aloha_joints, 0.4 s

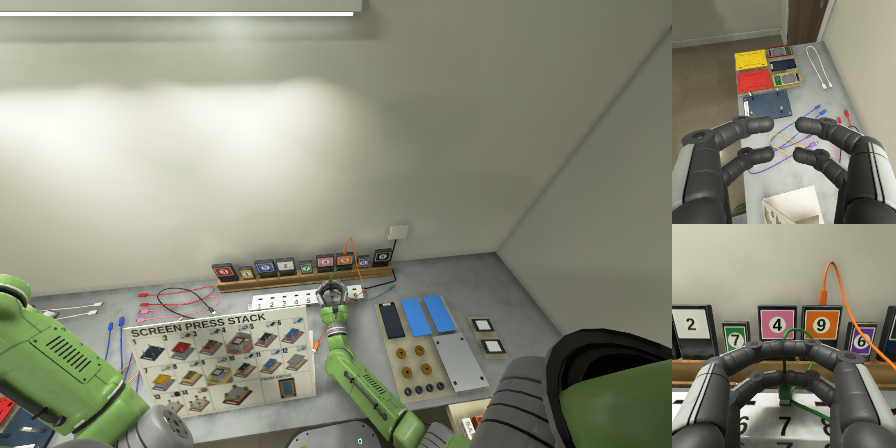R joints -33 -13 8 75 45 49 23, 548 -59 89, 100 -2 9, -3 -100 3, 0, tips 19 -5 131, 18 5 132, -18 8 132, -18 -7 132. L joints 45 -17 71 85 114 129 -117, 357 592 328, 16 62 -77, 97 -26 0, 20, tips 18 18 131, 18 -18 130, -18 -18 130, -18 18 130. Torso joints 804. Base. Camera 113 -11 805, 71 -11 -69, -15 -99 0
[0.790, -0.292, 1.244, 1.489, 1.990, 2.259, -2.050, 0.16, 0.018, 0.018, 0.131, 0.018, -0.018, 0.130, -0.018, -0.018, 0.130, -0.018, 0.018, 0.130, -0.583, -0.221, 0.136, 1.310, 0.781, 0.858, 0.393, 0.00, 0.019, -0.005, 0.131, 0.018, 0.005, 0.132, -0.018, 0.008, 0.132, -0.018, -0.007, 0.132, 0.804, 0.000, 0.000, 0.000]

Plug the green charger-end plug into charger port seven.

[0.790, -0.291, 1.244, 1.489, 1.989, 2.259, -2.050, 0.16, 0.018, 0.018, 0.131, 0.018, -0.018, 0.131, -0.018, -0.018, 0.131, -0.018, 0.018, 0.131, -0.583, -0.216, 0.131, 1.301, 0.774, 0.861, 0.401, 0.00, 0.019, 0.019, 0.108, 0.018, -0.029, 0.095, -0.018, -0.027, 0.096, -0.018, 0.028, 0.096, 0.804, 0.000, 0.000, 0.000]
